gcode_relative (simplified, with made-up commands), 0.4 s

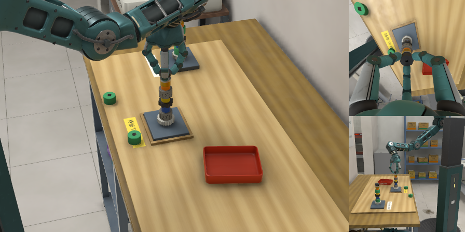R 89 518 195, 0 0 -100, 98 19 0, 26, tips 0 -22 152, 19 11 152, -18 10 151. Base. Camera 878 -333 962, -52 59 -62, 75 67 0

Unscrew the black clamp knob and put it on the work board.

G91 G1 X-0.3 Y-0.6 Z-0.5 A0.1 B0.1 C2.1 S28.6
M100 (thumb) 0.0 -3.9 1.4
M100 (index) 5.6 3.1 2.1
M100 (middle) -4.6 2.1 1.6
